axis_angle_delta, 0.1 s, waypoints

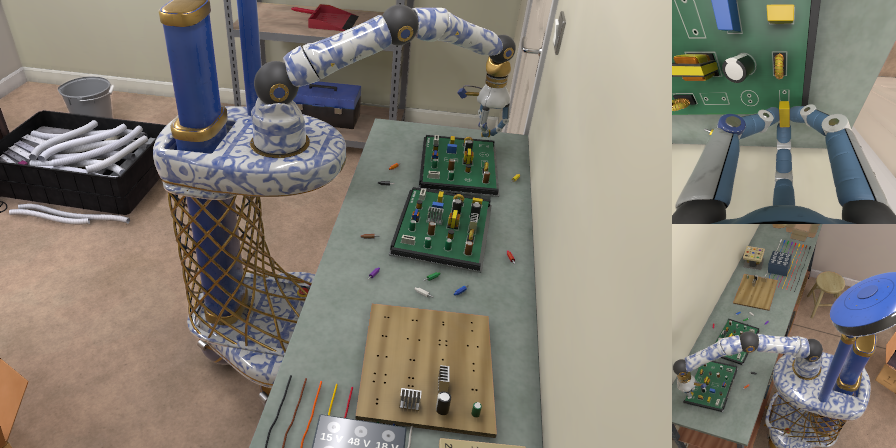R 610 303 75, 1 1 -100, 45 89 1, 10, tips 0 -12 146, 12 7 146, -10 6 146. Base. Camera 525 -1348 940, -18 77 -61, 97 23 0

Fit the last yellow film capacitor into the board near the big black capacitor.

position: 0.0 0.0 -1.3; rotation: 0.83 -0.52 0.20 0.3; gripper: 0.0; thumb: 0.1 0.8 -0.4; index: -0.8 -0.6 -0.4; middle: 0.8 -0.5 -0.4
base: 0.0 0.0 0.0
